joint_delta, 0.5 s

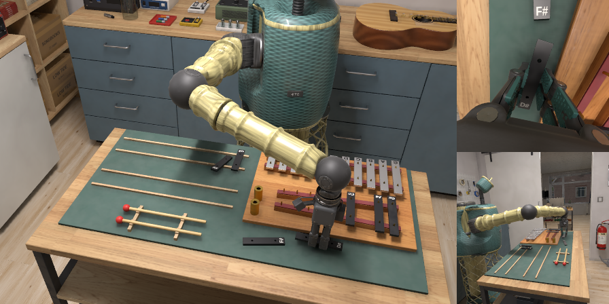R joints 103 20 74 78 104 82 -16, 861 -2 48, 0 -1 -100, -95 31 0, 23. Torso joints 505. Base. Camera 1680 -252 977, -79 0 -61, -1 100 1

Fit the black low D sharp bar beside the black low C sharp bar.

R528505539524516545236491 B500500500
